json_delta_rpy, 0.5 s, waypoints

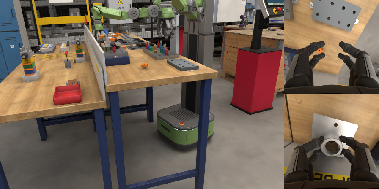R 609 -449 961, 0 0 -100, 0 100 0, 36, tips 19 -26 145, 18 26 146, -18 26 146, -18 -25 146. L 529 415 1069, 0 0 -100, -1 100 0, 36, tips 19 26 147, 18 -26 147, -18 -26 147, -18 26 147. Base. Camera 1290 1453 1225, -46 -81 -37, -86 51 -4

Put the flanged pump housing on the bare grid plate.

{"right": {"position": {"x": 0.0, "y": 0.0, "z": 18.3}, "grip": 0.17, "thumb": {"thumb_x": -0.9, "thumb_y": 29.5, "thumb_z": -13.6}, "index": {"index_x": 0.0, "index_y": -43.1, "index_z": -22.0}, "middle": {"middle_x": 0.0, "middle_y": -42.1, "middle_z": -22.0}, "ring": {"ring_x": 0.0, "ring_y": 41.6, "ring_z": -21.9}}, "left": {"position": {"x": -0.7, "y": 0.6, "z": -0.2}, "rotation": {"roll": -0.1, "pitch": 0.0, "yaw": 0.0}, "thumb": {"thumb_x": 0.0, "thumb_y": 0.1, "thumb_z": 0.0}, "index": {"index_x": 0.0, "index_y": -0.1, "index_z": 0.0}, "middle": {"middle_x": 0.0, "middle_y": -0.1, "middle_z": -0.1}, "ring": {"ring_x": 0.0, "ring_y": 0.1, "ring_z": -0.1}}, "base": {"forward": -0.1, "left": 0.1, "turn_left": 0.0}}
